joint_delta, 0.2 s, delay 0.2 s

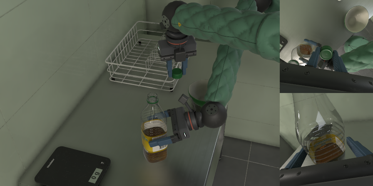R joints 102 -8 -116 86 -161 62 -68, 846 395 982, 89 36 -27, 37 -93 0, 110. L joints -41 139 43 99 127 -70 158, 795 275 1151, 3 -12 -99, -87 -50 3, 35. Torso joints 614. Camera 548 1164 1783, 31 -73 -61, -93 -35 -6

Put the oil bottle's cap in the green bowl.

R515515506558502537509500 L465506538567503588495465
